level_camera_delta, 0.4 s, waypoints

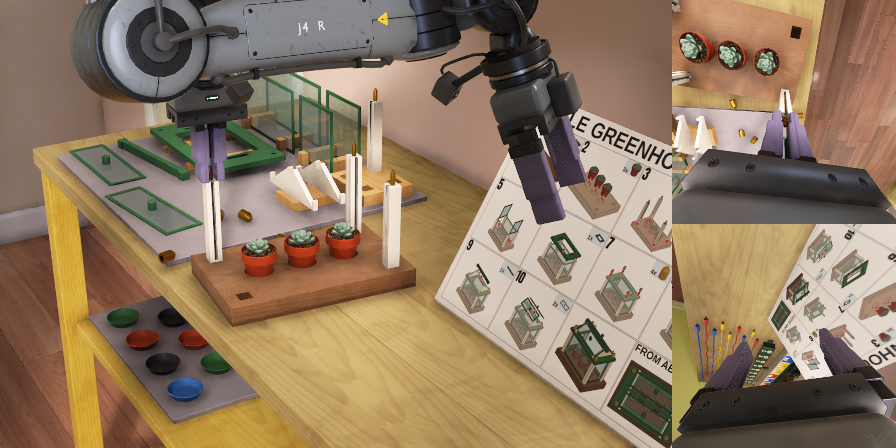R 228 428 1012, 35 92 -15, 39 0 92, 94. L -167 532 1327, 0 100 -1, -91 -1 -42, 10. Base. Camera 688, 0 42 91, 100 0 0

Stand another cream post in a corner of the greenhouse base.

R500500499499499501500 L500496498501500499500 B500500500
